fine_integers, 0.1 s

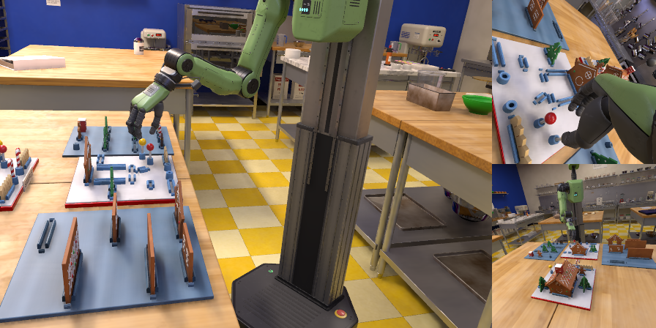R 552 -219 106, 3 -21 -98, 99 11 0, 37, tips 15 20 125, 24 72 125, 6 73 126, -10 40 66. Base. Camera 1191 747 471, -69 -62 -36, -69 72 8
55205,-21939,10629,19914,22126,-2044,3715,1460,2042,12479,2386,7237,12517,569,7276,12563,-972,4001,6620,0,0,0

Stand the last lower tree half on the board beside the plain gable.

55840,-26339,11014,21675,20789,-2262,3725,1471,2034,12481,2384,7267,12496,565,7283,12560,-953,4079,6577,0,0,-3
